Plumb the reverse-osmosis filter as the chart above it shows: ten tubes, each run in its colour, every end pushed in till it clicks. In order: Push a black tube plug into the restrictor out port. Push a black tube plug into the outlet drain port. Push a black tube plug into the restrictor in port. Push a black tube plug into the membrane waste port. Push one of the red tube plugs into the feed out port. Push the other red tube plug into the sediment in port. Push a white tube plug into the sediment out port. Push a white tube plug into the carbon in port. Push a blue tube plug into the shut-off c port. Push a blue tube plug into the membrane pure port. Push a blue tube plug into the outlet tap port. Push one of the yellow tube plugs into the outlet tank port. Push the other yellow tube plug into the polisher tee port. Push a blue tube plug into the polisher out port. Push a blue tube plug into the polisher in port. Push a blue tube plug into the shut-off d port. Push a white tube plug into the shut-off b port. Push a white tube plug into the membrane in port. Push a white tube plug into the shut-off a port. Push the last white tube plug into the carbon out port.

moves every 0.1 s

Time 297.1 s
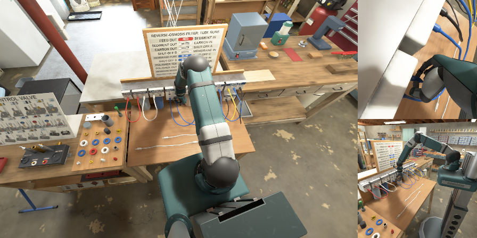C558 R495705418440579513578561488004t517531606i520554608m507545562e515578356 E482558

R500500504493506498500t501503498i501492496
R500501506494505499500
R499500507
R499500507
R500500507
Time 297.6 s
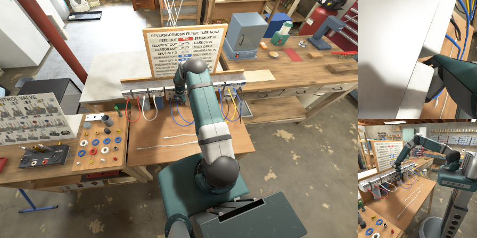C558 R495705421442581511578559480004t517532606i521555608m507545562e515582358 E482558

hold
Rt501504497i500490494
R499499503t502506496i500488492
Rt502508495i499487491
Rt503509494i499486490
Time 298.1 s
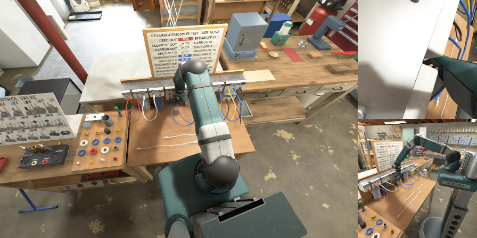C558 R495705422442581511578559480002t516533606i521555608m507545562e515582358 E482558

Rt503510493i501484488
Rt503511493i502482488
Rt504511493
R501500501500501500500i503483489
Ri503483488
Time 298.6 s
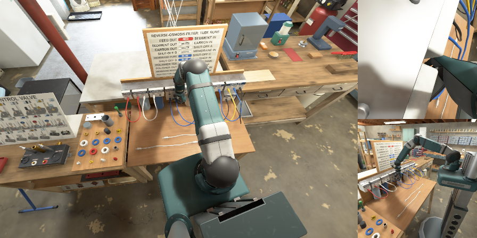C558 R495705422442581511578559479002t516534606i519555608m507545562e515582358 E482558

R501500503
R502500505
R501499507
R500499508
R499500509
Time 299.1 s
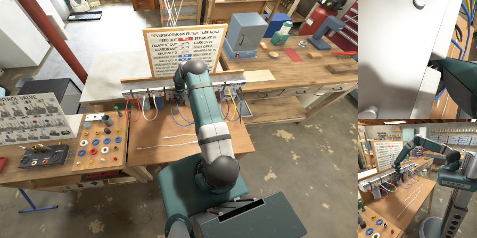C558 R495704424442581511578559479002t515534606i519555608m507545562e515583359 E482558

R499500509
R499500511
R499499511
R499499511t504511493
hold
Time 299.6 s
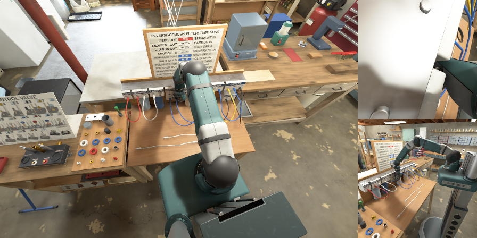C558 R494704426442581511578559479001t514534606i519555608m507545562e515585360 E482558

hold
hold
R500499505t503508495i502487492
R500499504t501502499i500496498
R501498502t500499500i500501500
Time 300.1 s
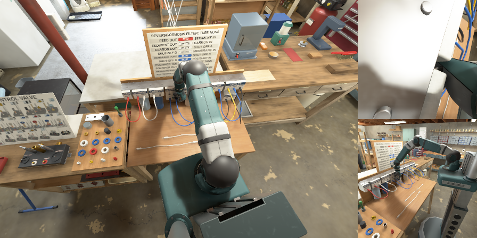C558 R494704426442581512578559479002t514534606i519556609m507545562e515585359 E482558

R501498500t500496500i500503500
R502498499t500494499i500505499m500500501
R503496498t501487500i499514498m500499505
R508490494500501500500t502487500i498513498m500499506
R511483489t503492501i498507500m500500506
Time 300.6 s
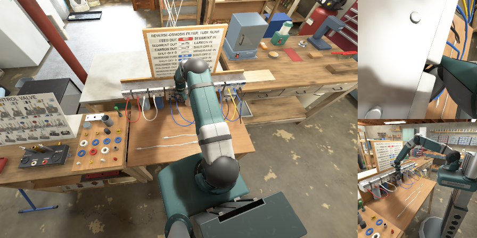C558 R496701424442581512578559479022t515520606i518571607m507544567e516581358 E482558

R511477479501499500500t503501500m499500506
R508475469502495500500t502504500m499500505
R504474460505488501500m500499504
R500474454508481501500t500502500
R497475448510475501500
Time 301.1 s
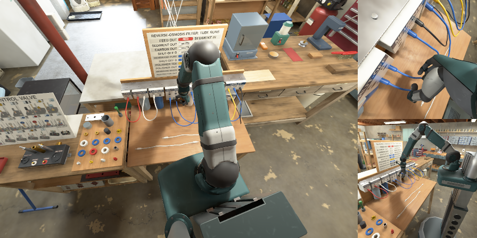C558 R499688405439579508579561500018t517524606i517570608m506543574e518561348 E482558

R494477444512471500500m500500501
R489483441512469499500
R485489441512469498500
R482495444512469498500
R480499446512469497500
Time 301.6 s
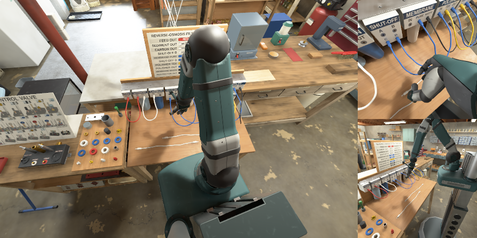C558 R493682375441580492565553554018t517524606i517570608m506543574e517544331 E482558

R479504448512469497500
R479512451512469497500
R480527461513470497500
R483543472514471496500
R487556488515474495500
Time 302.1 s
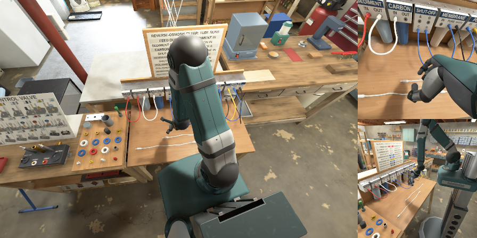C558 R485695355454587483528532591018t517524606i517570608m506543574e506550334 E482558

R492562500516476495500
R495561506516479495500
R497556508516481494500
R498547510514485495500
R498539512511489496500
